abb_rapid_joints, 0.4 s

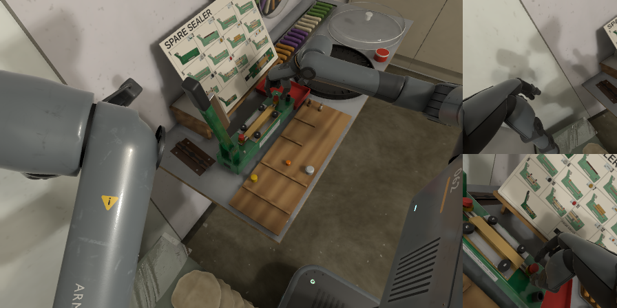R joints 0 50 -2 99 48 -58 4, 552 -454 957, 0 0 -100, 100 8 0, 13, tips 17 26 124, 25 66 126, 6 44 69, -13 41 61. L joints 65 63 -35 118 64 -97 58, 583 167 1311, 0 0 -100, -100 0 0, 96, tips 17 13 122, 29 -106 123, 6 -107 125, -18 -107 121. Torso joints 783. Base. Camera 265 214 1660, 34 -44 -83, -85 -53 -7
T_ROB_R: MoveAbsJ [0.0,49.9,-1.5,99.3,47.7,-57.9,4.0], vmax, fine, tool0;
T_ROB_R: g_MoveTo 13.1;
T_ROB_R: Set_thumb [17.1,25.6,123.9];
T_ROB_R: Set_index [25.3,66.4,125.5];
T_ROB_R: Set_middle [5.6,43.9,69.0];
T_ROB_R: Set_ring [-13.3,41.2,61.1];
T_ROB_L: MoveAbsJ [65.1,63.1,-34.9,117.7,64.4,-96.8,58.5], vmax, fine, tool0;
T_ROB_L: g_MoveTo 96.0;
T_ROB_L: Set_thumb [16.9,12.7,122.0];
T_ROB_L: Set_index [29.1,-106.0,123.5];
T_ROB_L: Set_middle [5.6,-106.9,124.6];
T_ROB_L: Set_ring [-18.0,-107.0,121.0];
Set_torso [782.8];
Set_base [0.0,0.0,0.0];

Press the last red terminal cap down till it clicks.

T_ROB_R: MoveAbsJ [-0.4,50.7,-0.5,100.7,48.4,-59.0,4.5], vmax, fine, tool0;
T_ROB_R: g_MoveTo 14.0;
T_ROB_R: Set_thumb [17.2,24.8,123.8];
T_ROB_R: Set_index [25.0,67.9,124.6];
T_ROB_R: Set_middle [5.6,44.0,74.0];
T_ROB_R: Set_ring [-13.3,40.2,65.5];
T_ROB_L: MoveAbsJ [65.0,63.1,-34.9,117.7,64.5,-96.8,58.5], vmax, fine, tool0;
Set_base [0.0,-0.1,0.0];
